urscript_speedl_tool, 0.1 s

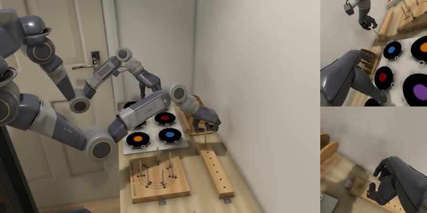R 165 603 827, 9 100 1, 98 -9 15, 9, tips 17 30 106, 18 63 108, 7 44 74, -10 40 66, -21 39 59. L -47 574 1044, 19 98 2, -79 14 59, 96, tips 15 12 123, 23 -106 124, 6 -106 125, -10 -40 66, -21 -39 60. Base. Camera 704, -1 50 86, 100 3 0

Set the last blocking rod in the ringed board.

speedl(in_tool([0.000, 0.000, 0.000, 0.00, 0.00, 0.00]), a=5) # right
rq_move(232) # right
set_thumb([0.000, 0.000, 0.000]) # right
set_index([0.000, 0.000, 0.000]) # right
set_middle([0.000, 0.000, 0.000]) # right
set_ring([0.000, 0.000, 0.000]) # right
set_little([0.000, 0.000, 0.000]) # right
speedl(in_tool([0.000, 0.000, 0.000, 0.00, 0.00, 0.00]), a=5) # left
rq_move(0) # left
set_thumb([0.000, 0.000, 0.000]) # left
set_index([0.000, 0.000, 0.000]) # left
set_middle([0.000, 0.000, 0.000]) # left
set_ring([0.000, 0.000, 0.000]) # left
set_little([0.000, 0.000, 0.000]) # left
set_base([0.000, 0.000, 0.00])
